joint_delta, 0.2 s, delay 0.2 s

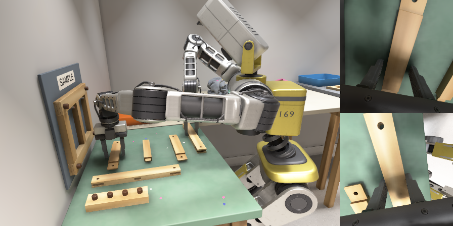R joints 130 18 -124 133 -71 53 -14, 269 -68 18, 0 0 -100, -94 -35 0, 35. L joints 103 28 -109 75 104 -81 -25, 535 163 22, -1 0 -100, -93 -36 0, 52. Torso joints 267. Base. Camera 166 802 408, 21 -92 -32, -98 -21 -5

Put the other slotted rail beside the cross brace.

R491533554418563592272490 L553544522558515452412500 B500500500
